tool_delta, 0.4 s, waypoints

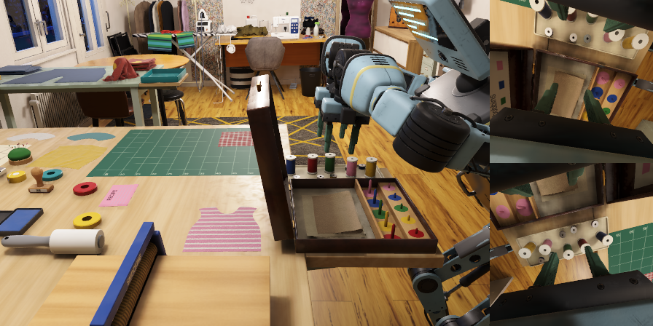R 225 380 1072, -10 99 2, -99 -10 4, 50. L 225 382 959, -10 100 1, 99 10 -5, 50. Base. Camera 523, -1 40 92, 100 3 0

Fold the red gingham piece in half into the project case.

R500499500 L500500500 B504432503
